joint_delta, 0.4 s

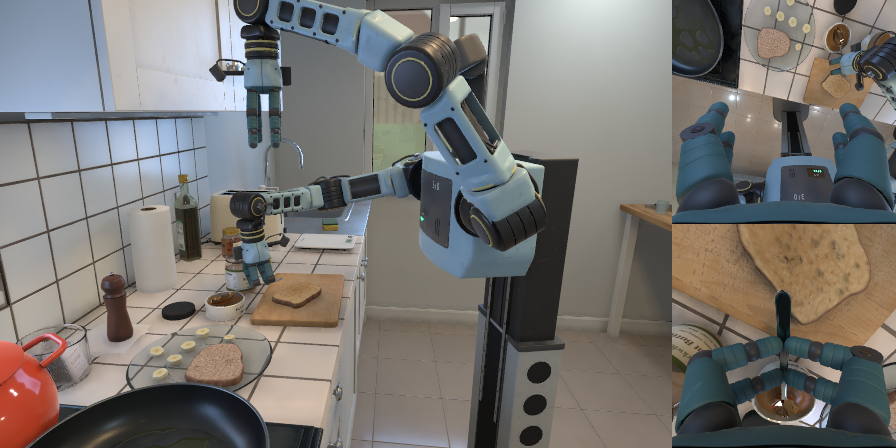R joints 72 30 -73 82 -104 99 121, 515 -143 51, -8 -3 -100, -31 95 0, 1, tips 19 -9 109, 19 8 108, -19 7 107, -19 -8 108. L joints 151 2 -137 51 -22 107 -58, 471 88 444, 0 0 -100, 0 -100 0, 112, tips 19 66 131, 19 -66 131, -19 -66 131, -19 66 131. Torso joints 747. Base. Camera 428 892 489, -10 -96 -25, -99 11 0

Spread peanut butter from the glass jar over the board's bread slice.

R502589518639526525460499t500503498i500495497m500495497r500505497 L502500501503501500501500 B500500500
